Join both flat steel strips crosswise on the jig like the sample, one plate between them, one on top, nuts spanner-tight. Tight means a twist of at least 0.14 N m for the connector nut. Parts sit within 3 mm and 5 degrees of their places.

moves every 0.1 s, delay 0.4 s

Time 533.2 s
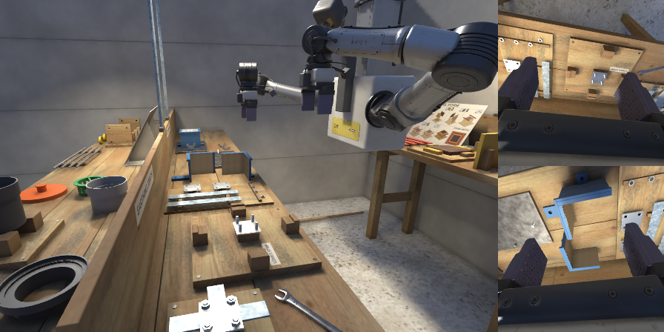C517 R501534529500600500522500402094e511500609 L549518442500600500522500402094e609487390

hold
B500498494
B500492480
B500485462
B501480449
B502478444
B502479448
B502484460
B502492478
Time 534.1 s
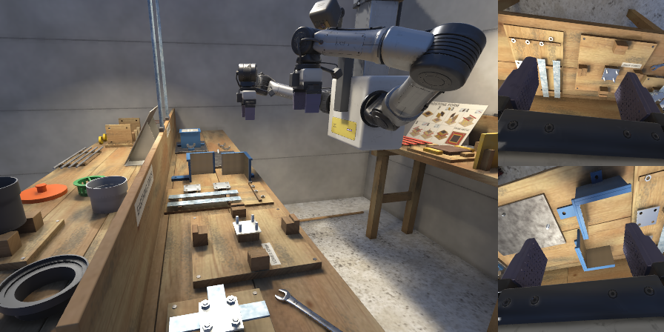C517 R499534547500600500512500401094e518500626 L538518456500600500512500401094e593487397

hold
hold
hold
hold
hold
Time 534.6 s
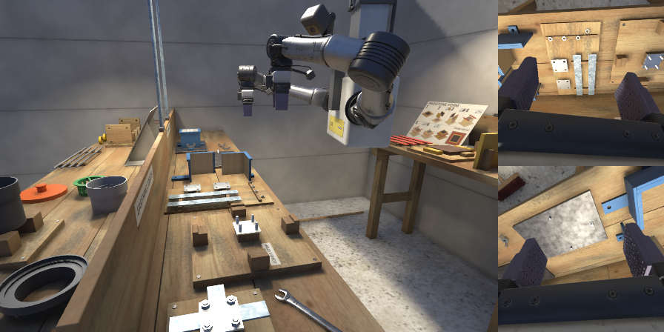C517 R499534570500600500499500400094e528500645 L527518474500600500499500400094e574487409

hold
hold
hold
hold
hold
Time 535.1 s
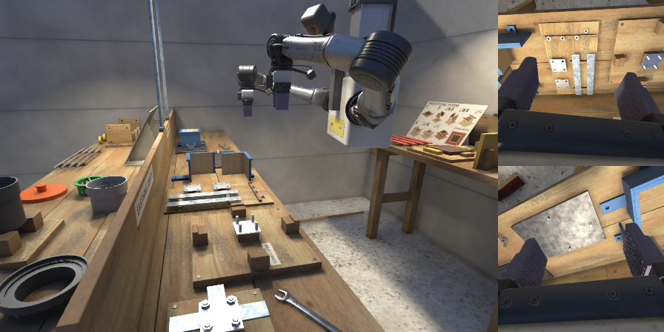C517 R499534569500600500500500400094e528500645 L527518473500600500500500400094e574487408

L493510497500499500460
L486521494500498500460
L478533491500496500460
L472542488500495500500
L469547486500495500500e490516499
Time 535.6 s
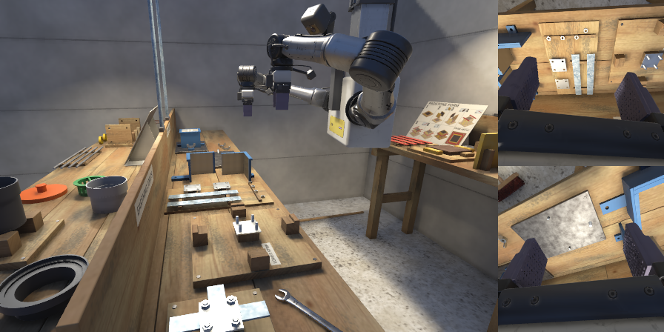C517 R500534569500600500500500400094e528500645 L526520473500600500500500400094e574488408

L468548486500495501460e488513502
L468548487500495501500e486513503
L468548487500495501500e484514505
L468548486500495501500e482514507
L468549486500495500500
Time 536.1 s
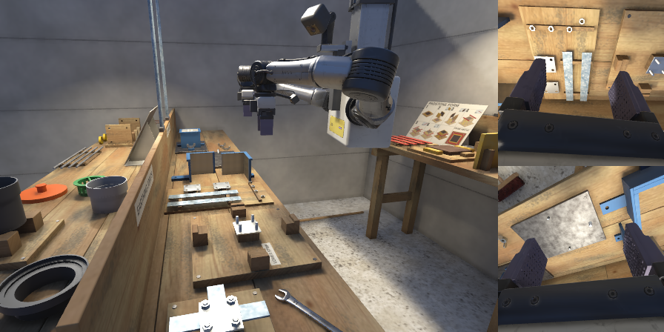C517 R500534569500600500500500400094e528500645 L511542466501600500509500400068e568496408

L469547487500495501500
L472544488500495501500
L480534492
L488523495500498501500
L495511498
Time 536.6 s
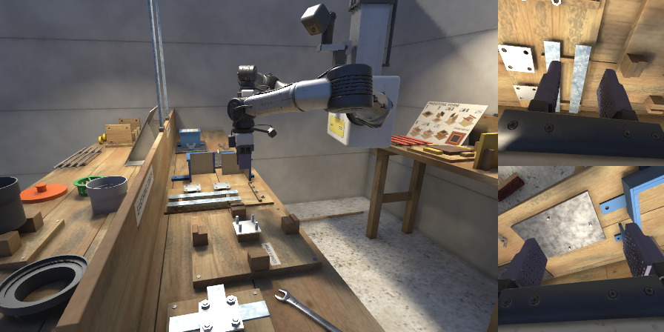C517 R499534569500600500500500400094e528500645 L494569459501600500518500402046e558504412

hold
hold
hold
L491507498e492501506
L482515497e486502511
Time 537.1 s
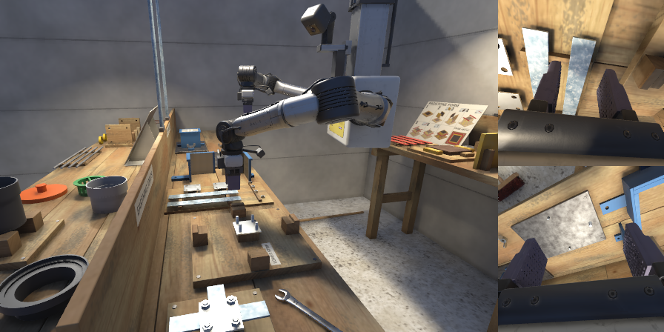C517 R500534569500600500500500400094e528500645 L488580456500600500522500402046e554509414

L478520497
L479521496
L487520497
L495515499
L499508500
L500502500
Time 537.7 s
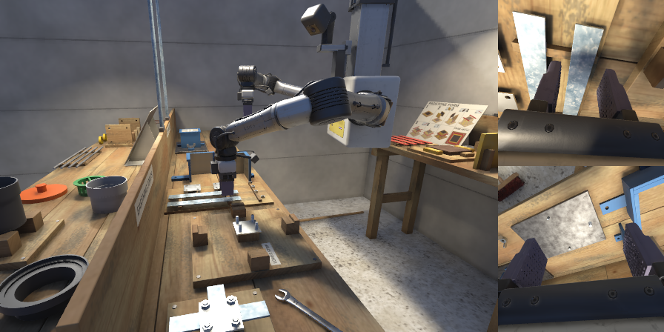C517 R499534569500600500500500400094e528500645 L480587455500600500522500402046e547512420

hold
L500500500500500500460
L500500500500500500460
L500500500500500500460
hold
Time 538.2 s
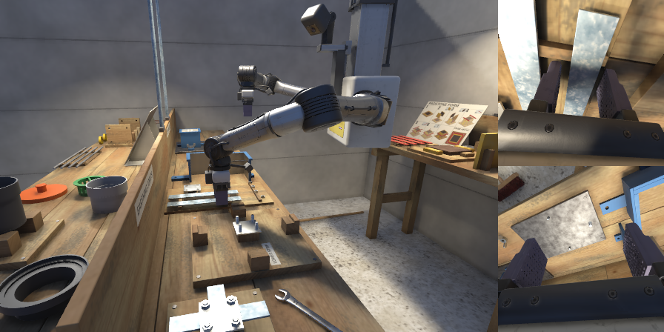C517 R500534569500600500500500400094e528500645 L478592454500600500522500402046e545514421

hold
L500500500500500500464
hold
hold
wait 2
L501488497500502500500
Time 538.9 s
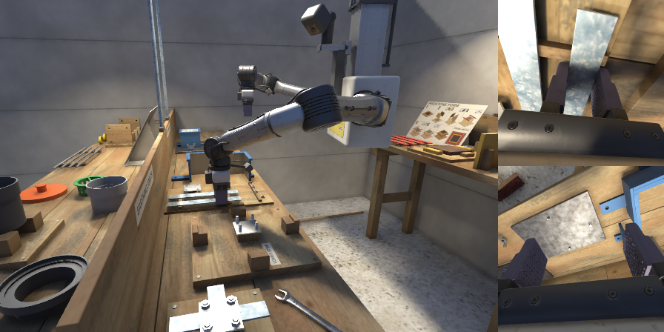C517 R500534569500600500500500400094e528500645 L478592454500600500522500402030e545514421

L504477491500506500500
L508472476500516500500
L514474461500526500500
L517481454500530500500e531496477
L518489453500531500500e531499479
L517493453500532500500e531502481
L517493452500532501500e529503483
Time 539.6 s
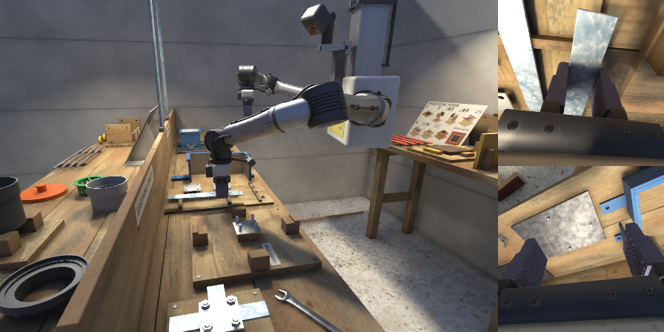C517 R499534569500600500500500400094e528500645 L481583447500600500504500400030e554511414

L517493452499532501500
L517493452499532500500
L518494453500532500500
L517495454500532500500
L517498454500532500500
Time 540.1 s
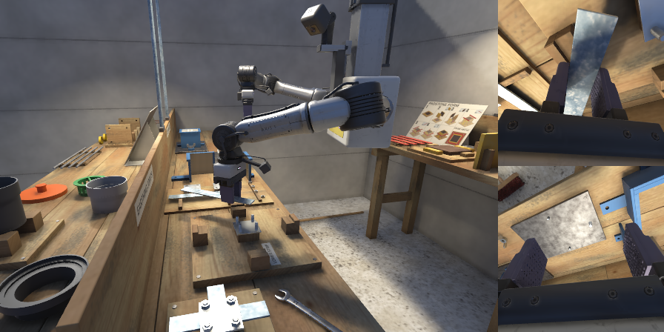C517 R500534569500600500500500400094e528500645 L491577421500600501446500416030e570512404

L515501457500529501500
L511507469500521500500
L506511483500512500500
L502507494500505500500
hold
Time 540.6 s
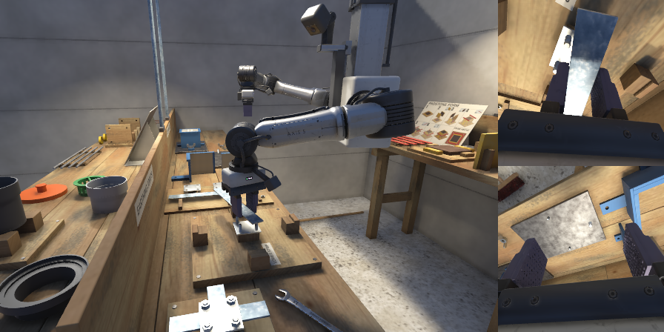C517 R500534569500600500500500400094e528500645 L501575395500600500408500462030e582516399

hold
hold
L499505500
L499510500
L499512500e497498502
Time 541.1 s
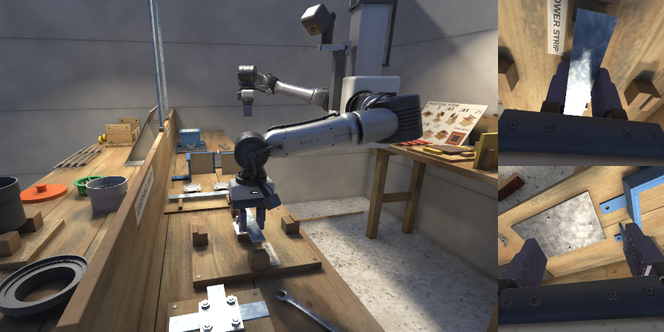C517 R500534569500600500500500400094e528500645 L503579388501600500403501477030e583517399

L500511500501501501500
L500510500
L500510500500500500516
L500506500
hold
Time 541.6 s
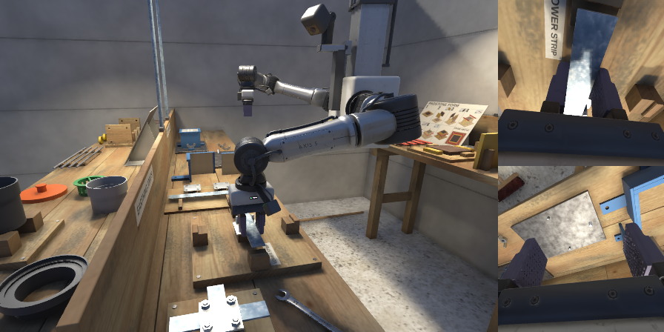C517 R500534569500600500500500400094e528500645 L503583388500600500403500477030e581517399

hold
hold
hold
hold
hold
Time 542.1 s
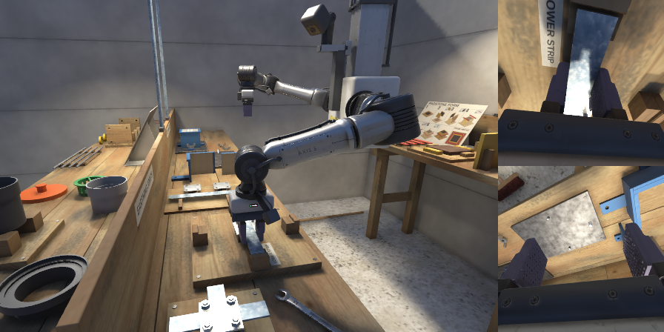C517 R499534569500600500500500400094e528500645 L503586388500600500403500478034e581518399

L499488501
L499474504500500500532
L496464515
L492462528
L487474543
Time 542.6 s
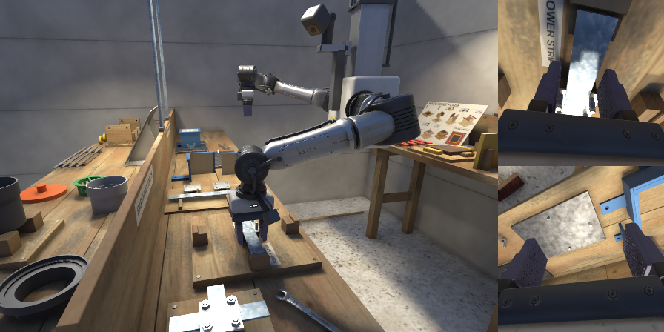C517 R500534569500600500500500400094e528500645 L503584389500600500403500478046e581518399

L485489553e485490506
L484501558e478489509
L484506558
L484509557
L485508557
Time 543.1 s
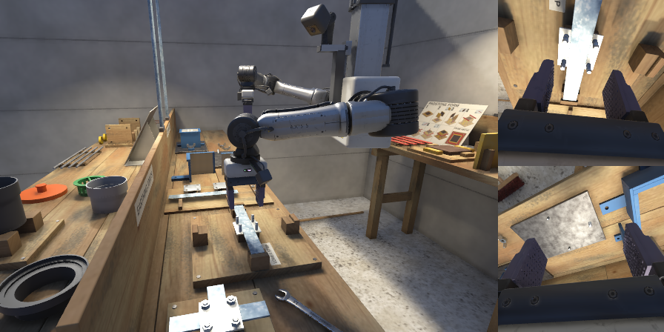C517 R499534569500600500500500400094e528500645 L498569406500600500403500478070e579513400

L484508558500501500500
L484508557e467493521
L484508557e466493524
L485508557e465496527
L485509557e464500530
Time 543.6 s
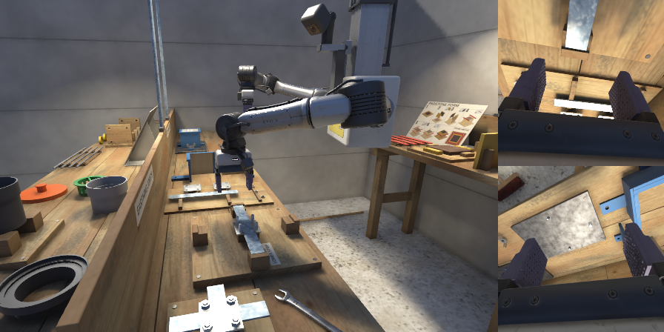C517 R500534569500600500500500400094e528500645 L489574438500600500402500478078e563510408

L484509557e466500532
L484509555e467500535
L486510551
L490511537
L494510522
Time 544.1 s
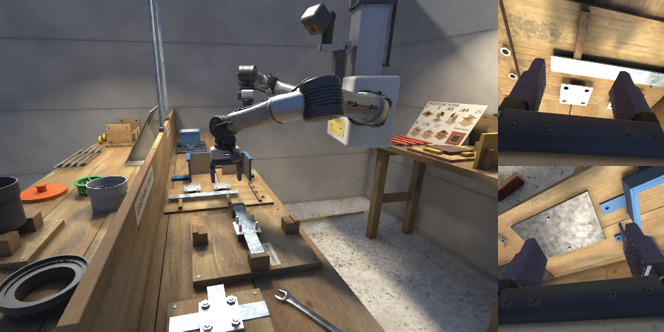C517 R500534569500600500500500400094e528500645 L480578470500600500402500478078e543508424

L498506509
hold
hold
hold
L499509500
